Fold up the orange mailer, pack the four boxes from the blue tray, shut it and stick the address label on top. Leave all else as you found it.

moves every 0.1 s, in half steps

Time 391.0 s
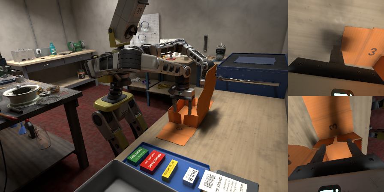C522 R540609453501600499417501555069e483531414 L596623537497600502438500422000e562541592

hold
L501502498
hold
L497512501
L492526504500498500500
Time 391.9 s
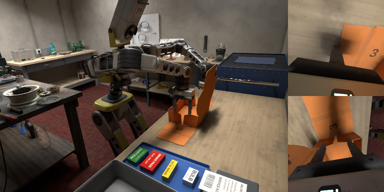C522 R540609453501600499417501555069e483531414 L593627536498600502439500421000e562542592

L498498493497500497500
L498496493490500491500
L498490493486500483500
L499486491482500478500
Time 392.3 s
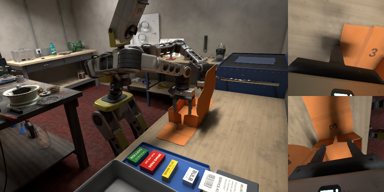C522 R540609453501600499417501555069e483531415 L593626536507600496439501421000e560542596

L497478489476502476500
L495470488472502477500
L493460483467502484500
L490456478466504494500
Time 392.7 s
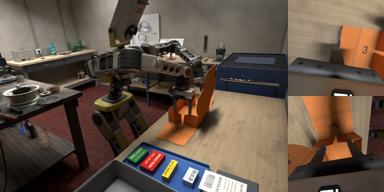C522 R540609453501600499417501555069e483531414 L593619535521595475439493421000e552544608

L486454472465506506500
L483454467467506513500
L489468476478506510500
L496488486490504505500
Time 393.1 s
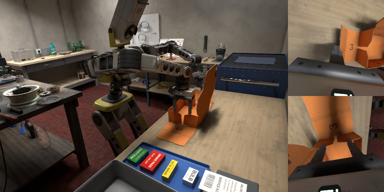C522 R540609453501600500417501555069e483531414 L590611530515590458437476426000e547545614

hold
hold
L486478472487504508500
L475458452476508516500
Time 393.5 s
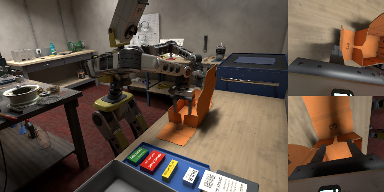C522 R540609453501600499417501555069e483531414 L589609528512588454437471428000e547545614

L480460450471510518500
L490474453471510518539
R496518499 L492488445475508513500
L485500433483506507540e527488468
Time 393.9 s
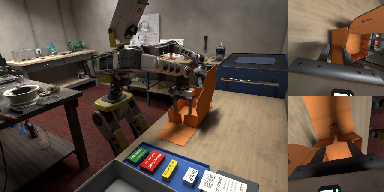C522 R540609453501600500417501556069e483531414 L584602516497577436438449441053e549545612

L472510420497500497540e536484457
L463516415509494486528e539476449
L459524422515488479500e542470438
L465528439520486477489e541472429
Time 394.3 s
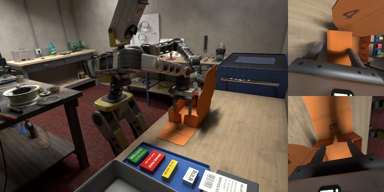C522 R540609453501600500417501556069e483531414 L576606499508581441435460435082e557540600

L473530458524484478500e537478428
L485532474524482478490e531488432
L493530487525482481500e527492433
L499536502526482483491e523496434
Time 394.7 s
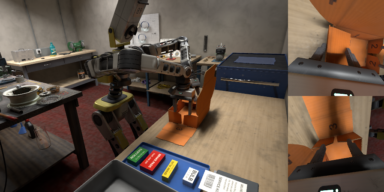C522 R540609453500600500417500556068e483531414 L572611494528586458439482423056e564536585

L511552518528482484500
L518566529528482484495
L514544521520488489500
hold
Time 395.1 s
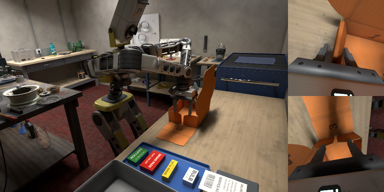C522 R540609453500600500417500556069e483531414 L574621498540588475446500416050e567538574

hold
hold
hold
L502502501500500500460
L502502501500500500460
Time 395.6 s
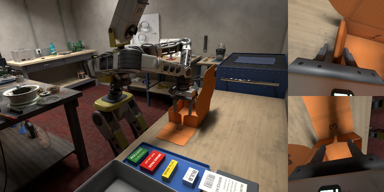C522 R540609453500600500417500556069e483531414 L574621498540588475446500416050e567538574

L502500501500500500460
hold
L499504496500500500495
hold
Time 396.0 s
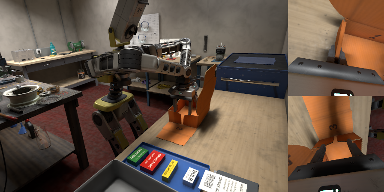C522 R540609453500600500417500555069e483531415 L575621499540588474446500416009e567538575

L497508495
L497516495
L497526495
L497534495
L497538495501500503504
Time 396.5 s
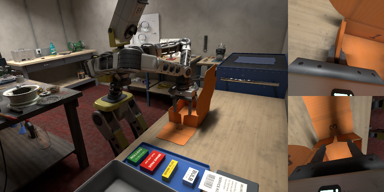C522 R540609453501600500417501555069e483531415 L575621499541588474446500416010e567539574

hold
hold
hold
hold
hold
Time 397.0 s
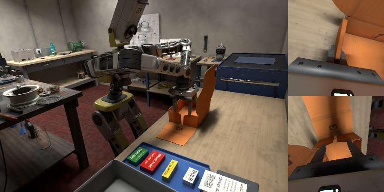C522 R540609453500600500417500555068e483531415 L575623499540588475446501416009e567540574

R494478494500494500497 L497516497
R491446489500486500487 L497512497
R489444482500476500500 L497510497
R482470478500468500489
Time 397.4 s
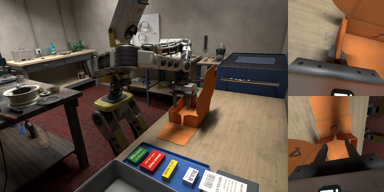C522 R538601451500600500412500547055e479527412 L575623498540588475446501416009e567540574

R481490473500464500500
R482494471500462500490
R479496473499462502500e474494483 L499510497
R479498473500464500491
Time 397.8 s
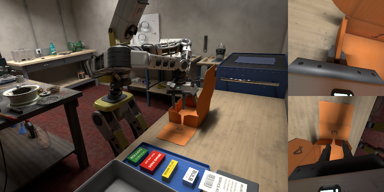C522 R533599445500600500402500521034e473527408 L575623498540588475446501416009e567540574

R479500473500464500500
R482502471500464500493
R482504471499462502500
R482504469499462502495
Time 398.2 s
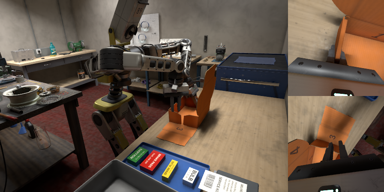C522 R529599440500600500400500497018e467528404 L575623498540588475446501416009e567540574

R483506467500464500500
R483510467500464500496
R483512467500462500500
R483514466500462500500
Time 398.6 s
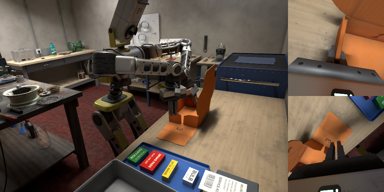C522 R525600433500600500405500469009e461530401 L575623498540588475446501416009e567540574

R485516466499464502500
R485518466499464502500
R486518464500462500500
R484516464500462500497e474506490
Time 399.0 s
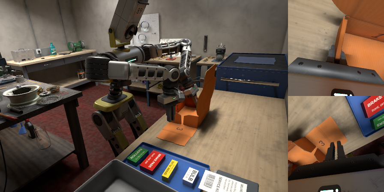C522 R521604425500600500419500441009e456533398 L575623498540588475446501416009e567540574

R485518466500464500500e479502493
R487522467500464500491e478512491
R487532467500462500500e481516492
R488546471499464502500e489520495
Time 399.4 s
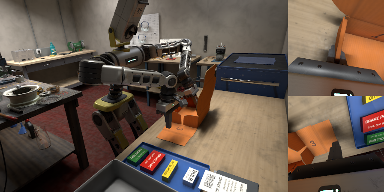C522 R518607419500600500436500423000e451535396 L575623498540588475446501416009e567540574

R493570481501470504500
R499586489503476505500
R501562496503486503500
hold
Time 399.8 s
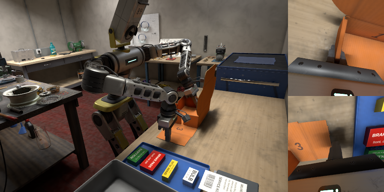C522 R516623415497600501453500412000e453542396 L575623498540588475446501416009e567540574

hold
R500500500
R500504500
R502516501
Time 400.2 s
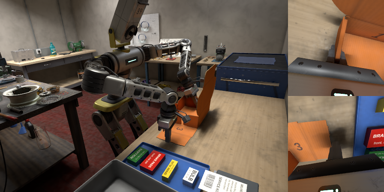C522 R516623415497600502454500411000e453543396 L575623498540588475446501416009e567540574

R504526501
R507520504
R508508507
R508500509
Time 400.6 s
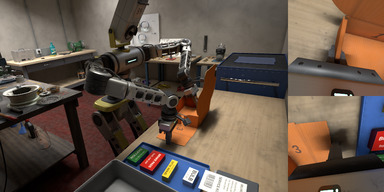C522 R517627416497600502454500411000e455544397 L575623498540588475446501416009e567540574

R507500511498500499500
R505498506495500494500
R505494506494500486500
R505490506490500478500
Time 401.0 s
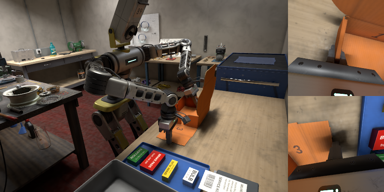C522 R518627417500600499453499412000e454544396 L575623498540588475446501416009e567540574

R505484506490498472500
R506476508491498468500
R509468511494498465500e452490491
R512460516502498465500e446490492 Le502500494
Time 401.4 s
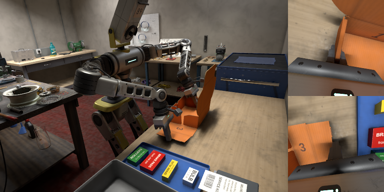C522 R518622417523597490454502411000e445542395 L575623498540588475446501416009e567540574

R514454523513496466500
R516452528522494471500
R518456529526492477500
R514470521519494487500
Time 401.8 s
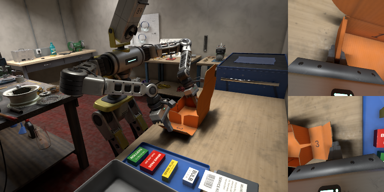C522 R521612422543590502458522412000e434542394 L575623498540588475446501416009e567540574

hold
hold
hold
R516478524513496492500
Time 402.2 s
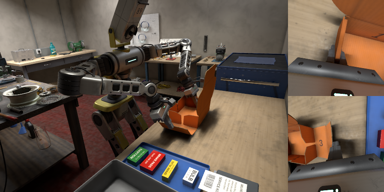C522 R522611422545589505460525412000e433542394 L575623498540588475446501416009e567540574

R530458545526492485500
R533460542531490482500
R535474530529490482539
R543486530522492484500
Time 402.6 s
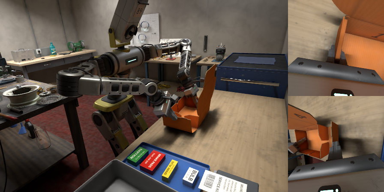C522 R527603430553582522468544416000e432543394 L575623498540588475446500416009e567540573

R553498544514494490540e549502503
R558510562499500496540e580490506
R560516571485506500540
R551524572475512505514
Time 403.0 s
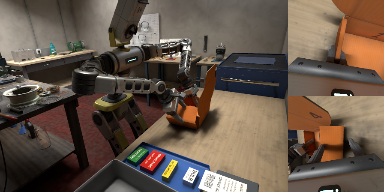C522 R540604442557578526472548417080e448542395 L575623498540588475447500415009e567539573

R539532558470516508492
R527530542468516509500
R515528526469516511484
R507530513471518514500
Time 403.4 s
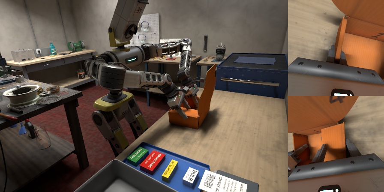C522 R546610452553585501460526412062e469541403 L575623498540588475447500415009e567539573

R499534502472518516492
R488552486471518518500
R481562475474516517500e541512531
R487542481484510512500e526506523
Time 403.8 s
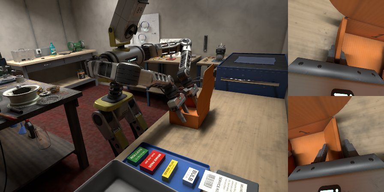C522 R545619451542588477447503415054e481543411 L575623498540588475447500415009e567539573

R497514491
hold
R499502497500500500496
R501502498
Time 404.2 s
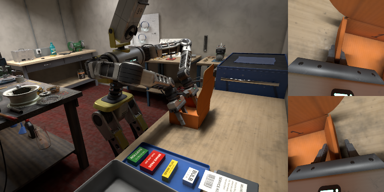C522 R544621450540588474446500416053e482543412 L575623498540588475447500415009e567540573

hold
hold
R501502498499500502460
R501502498499500502460
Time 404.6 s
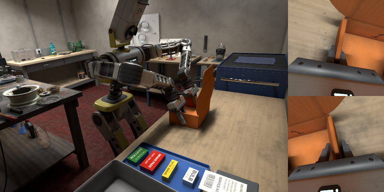C522 R544621450540588475446500416037e482543412 L575623498540588475446500416009e567540573

R499502491497502501482
hold
R501506503
R503514503499500502500
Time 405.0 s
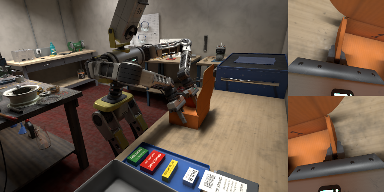C522 R544620449540588474446500416009e482543411 L575623498540588475447500415009e567540573

R503522503
R503530503502500501497
R503534503502502501504
R503534505
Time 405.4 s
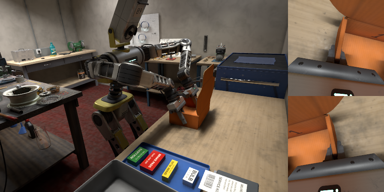C522 R544622449540588474446500416010e482544412 L575623498540588475447500415009e567540573

R501528504
hold
hold
hold
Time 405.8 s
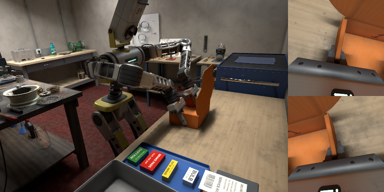C522 R544623449540588474446500416009e482544412 L575623498540588475447500415009e567540573

hold
R501510504501500503515 L499500502499500502515
R501494504 L499484502
R503456503 L500444500500502500500
R502412501 L498406499
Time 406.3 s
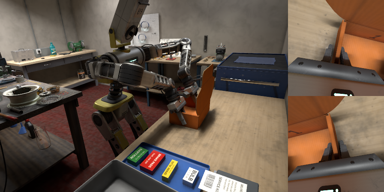C522 R544620450539588474446499416024e482542412 L575618498540588475446500416024e567537575

R496396499 L501392504501500503500
R490404491502502501500 L506396514505500506495e479444533
R472430468505502506500 L513408538507500511500
R451458443507502511503 L520418558510500516493
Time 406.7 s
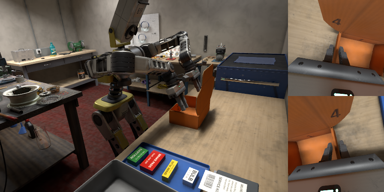C522 R541600447538589476445500416024e475531408 L576596502536590477446500416019e562526584

R436480430508502513500 L525424568512500521500
R431492426510502516509 L529426568514500521496
R427502425510502516500 L534420559514500521500
R427504425510502516515 L536414547514500521500
